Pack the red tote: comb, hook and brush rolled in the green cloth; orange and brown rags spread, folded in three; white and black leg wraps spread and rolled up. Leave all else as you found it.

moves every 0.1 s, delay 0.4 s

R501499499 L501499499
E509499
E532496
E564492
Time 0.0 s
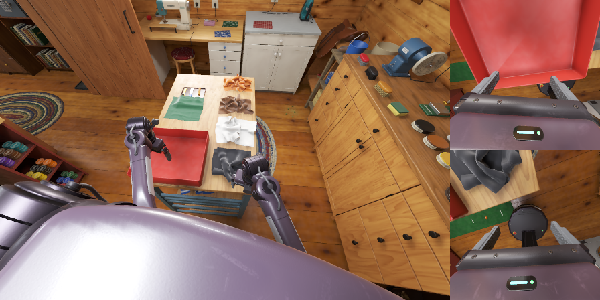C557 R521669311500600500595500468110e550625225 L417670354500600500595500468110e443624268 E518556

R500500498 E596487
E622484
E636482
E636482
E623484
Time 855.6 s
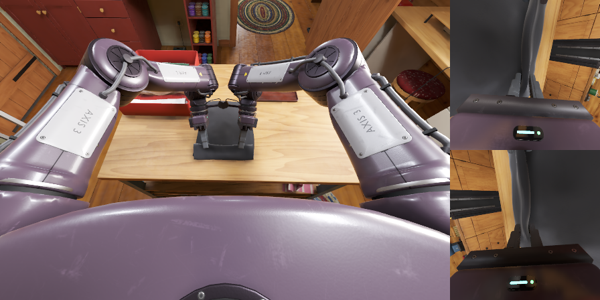C563 R513646331486574434500567575018e547552319 L479646332514574434500433426018e446552320 E500563

R500488509512500500503 L500488509513500500503
R500492503513500500500 L500491504513500500500
R500495498514500500503e542482491 L500495498513500500503
R500495495514500500500e539484490 L501496495514500500500
R500495494514500500503e535488489 L500495494514500500503
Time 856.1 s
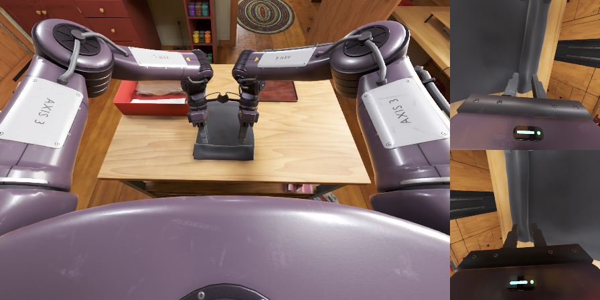C563 R513640335486585449501552586031e561545319 L479640336513585450500449414031e432544319 E500563

R500496494514500500500e530490489 L500495494514500500500
R500496494513500500503e527490489 L500496495513500500503
R500495495513500501500e523490489 L500495495513500500500
R500497494514500501500 L500497494514500500500
R500499493514500500500 L501500493514500500500
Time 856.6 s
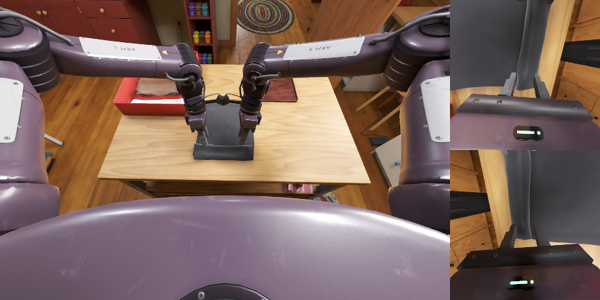C563 R513636332486596474501526596037e578539314 L479637333513596474499474403037e415538315 E500563

R500502492513500500500 L500503492513500500500
R500504492512500500500 L500504492512500500500
R500505492512500500500 L500504493512500500500
R500505492513500500500 L500504492513500500500
R500504492513500500503 L500504491513500500503
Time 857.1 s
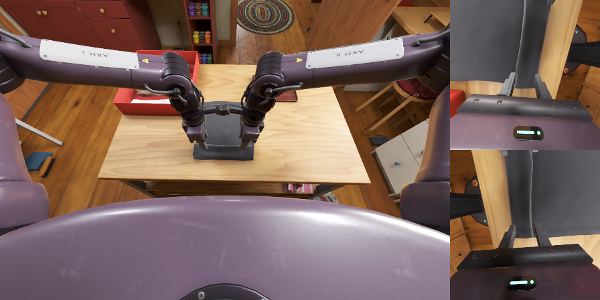C563 R513634328486599500501500600040e587536310 L479635329514599500499501400040e406536310 E500563

R500503492512500500500 L500504491512500500500
R500503492511500500500e496496501 L500504493511500500500
R500503496507500500500e495495502 L500503496507500500500e505496501
hold
hold
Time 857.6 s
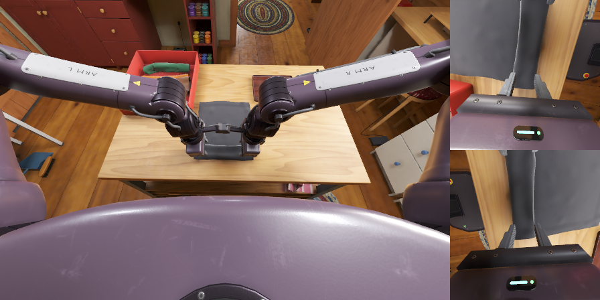C563 R513636323486596524501476597040e589537309 L479636324514596524500525403040e403537309 E500563

L500502502500500500500
hold
hold
R500509499499500500497 L500509500498500500497
R500516497497500500496 L501516500497500500496
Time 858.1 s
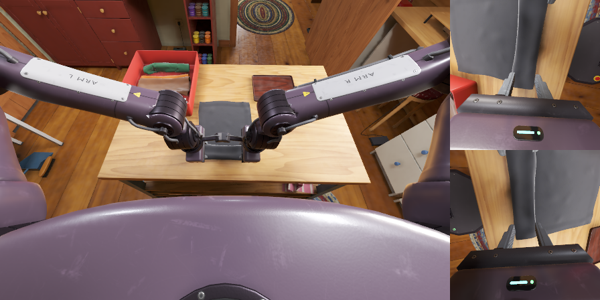C563 R513636322486594530501470595043e588536309 L478636322514594531500531405043e404536309 E500563

R500519497496500500500 L501519500496500500500
R500519497497500500500 L500519500497500500500
R500516499498500500500 L499516500498500500500
R500512502 L499512502
R500510502 L500510503
R501510503 L501510503
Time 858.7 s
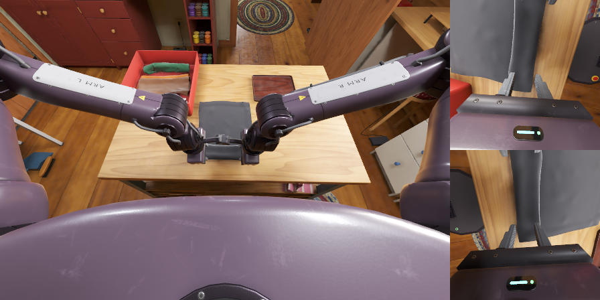C563 R513642320486595527501473596039e587540311 L479642322514595527500527404039e405540310 E500563

R501511504 L500511503
R500511503 L500511503
hold
R500503501500500500496 L500503501500500500496
hold
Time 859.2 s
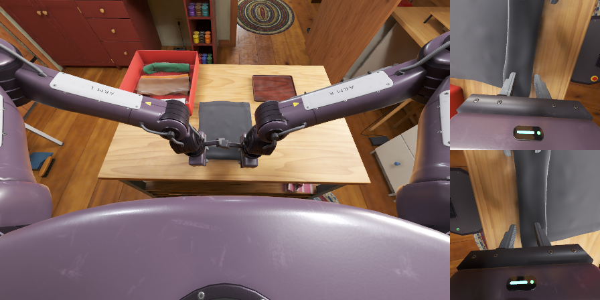C563 R513648321486596526501474597039e587544311 L479648323514596526500526403039e405544311 E500563

R500502500 L500503500
R500502500500500500496 L500503499
R500503499 L500503499500500500496
R500503499500500500496 L500503498
R500502499 L500503499499500500496
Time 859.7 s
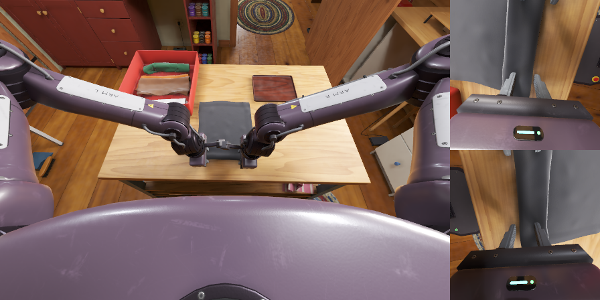C563 R513650321486596526501474597035e587545312 L479650323514596526500526403035e406545312 E500563

R500502499499500500496 L500504499
R500503499e497495501 L500503499500500500496
R500503500500500500496e496496502
R500503500 L500503499499500500496
R500503499500500500496 L500504499e502497501
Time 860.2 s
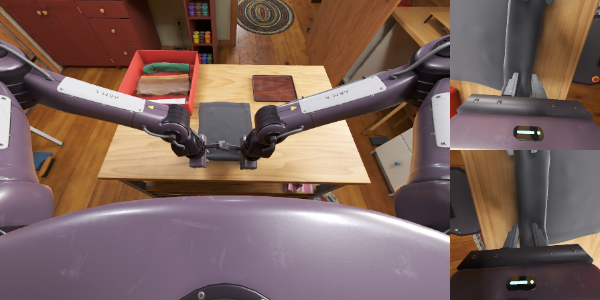C563 R513650320486596526501474597024e587545312 L479650322514596526500526403027e406545311 E500563

R500503499 L500504499500500500496
R500503500499500500496
L500504500499500500496
R500503501499500500496
L500503501499500500496
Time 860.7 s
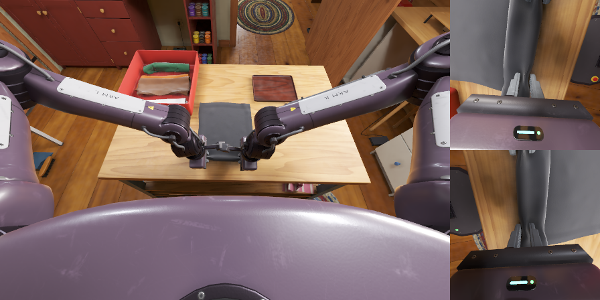C563 R513650319486595526501474596017e586544312 L479650321514596526500526404017e406545312 E500563

R500503501500500500497
L499504501499500500497
hold
L499504502500500500497
R501504501499500500497
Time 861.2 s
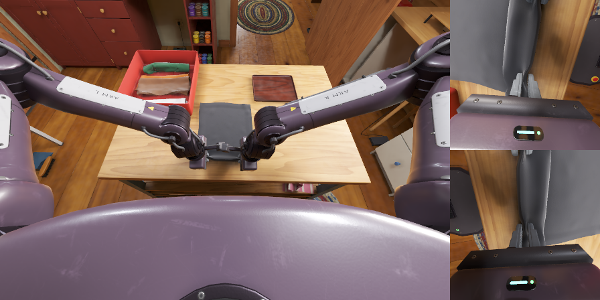C563 R513650319486596526501474597010e586544312 L479650321514595526499526404011e406544312 E500563

L499505501499499501500
hold
hold
R500502493 L499503493499500500500
R501500485498500499500 L499501484498500500500
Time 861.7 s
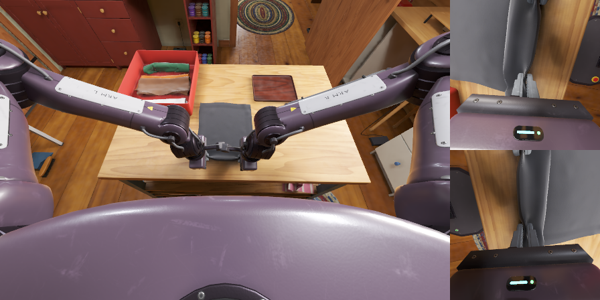C563 R513649319486595526501474596009e586544312 L479650321515595527500527404007e406544312 E500563

R501499481 L500499480
R500497482497500500497 L500498481497500500500
R500496486493500500500 L500496485493500500497
R500495492489500500500 L500495491489500500500e500490499
R500495498487500500500 L500495498487500500500
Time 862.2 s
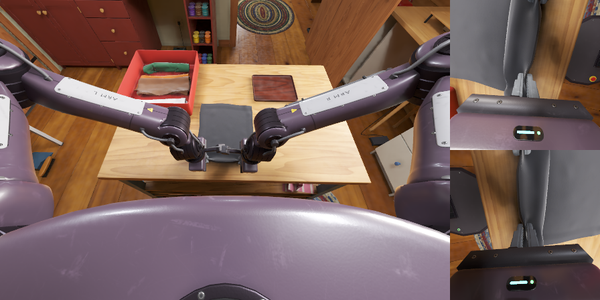C563 R513649314486596525500475597008e586544312 L479649316514596525500525403006e406544311 E500563

R500495502487500500500 L500495502487500500506
R500495504487500500500 L501495504487500500506
R500495505488500500500 L500495504487500500500
R500495504488500500506 L500494504488500500500
R500495504487500500500e498493500 L500495504488500500500
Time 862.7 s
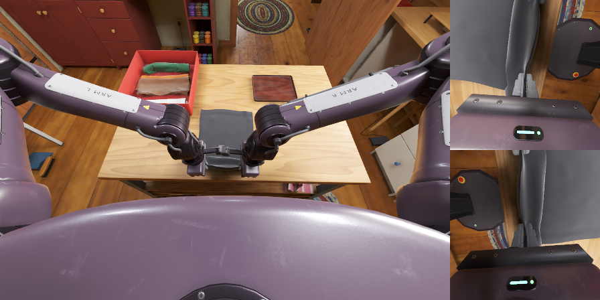C563 R513645309486599509501491600006e588542311 L479646310514599509500509400004e404542311 E500563

R500496507487500500500 L500497507487501500500
R500498509487500500500 L500498509486501500500
R500499509486500500500 L500499509486500500500
R500499509486500499500 L501499509486500500500
R500499509486500499500 L500498509486500500500
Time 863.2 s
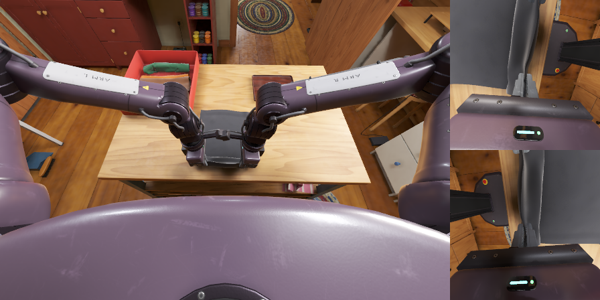C563 R513642311486598485501515599005e587541311 L479642312514598486500486401005e406541311 E500563

R500499510486500500500 L500498510486500500500
R500501512485500500500 L499502512485500500500
R500505513484500500500 L500505514484500501500
R500507515484499500500 L500506515484500501500
R500507515485499500500 L500507515485500500500
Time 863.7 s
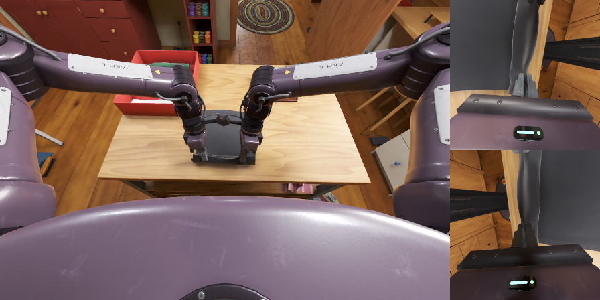C563 R513640315486591460501540592006e580543314 L479640316514591460499460408005e413543315 E500563

R500508513488500500500 L500509513488500500500
R500510511491501500500 L500511511491500500500
R500512510493500499500 L500512510493500500500
R500512511494500499500 L500511511494499500500
R500509508496500500500 L500509508
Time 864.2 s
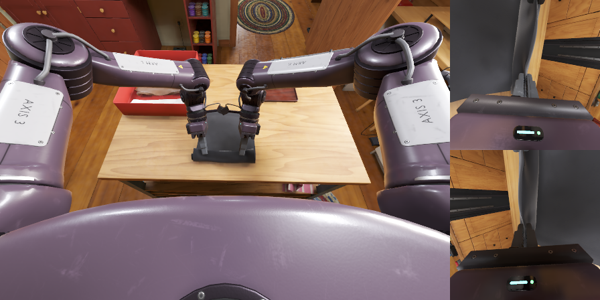C563 R513642321486576436500564577006e561548318 L479642323514576436500436423005e433548319 E500563

L500505505498500500500
hold
R500502503
hold
hold
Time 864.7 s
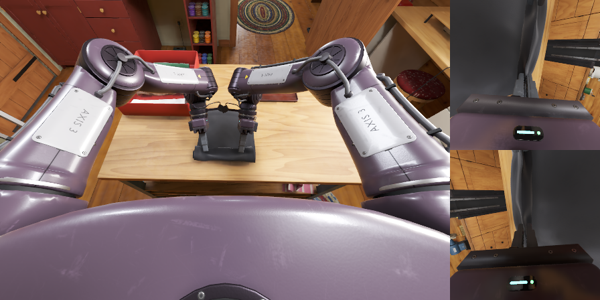C563 R513646325486569429500572570005e548552319 L479646327514569429500429430005e446553319 E500563

R499504505 L500504505
R500505506 L500505507
R500505507 L500506508
R500505507 L500506509500500500500
R500505505
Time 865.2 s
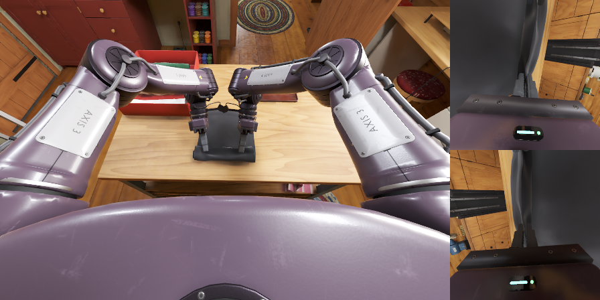C563 R513646326486569429500572570005e548553319 L479646327514569429500428430005e447553320 E500563

R500504503499500500510 L500503504500500500510
R500503503500500500503 L500503503500500500504
R500503503500500500509 L500502503500500500510
R500502503
R500502502 L500502503
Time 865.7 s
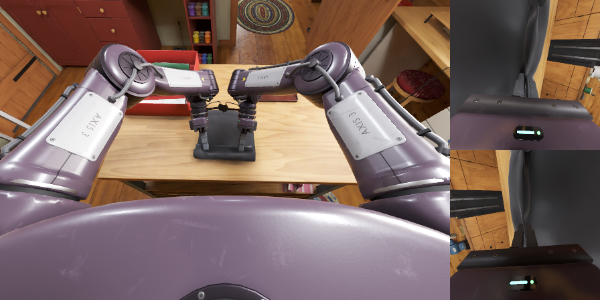C563 R513647327486569429500572570005e545554319 L479647329514569429500428430005e449554319 E500563

hold
hold
hold
hold
hold
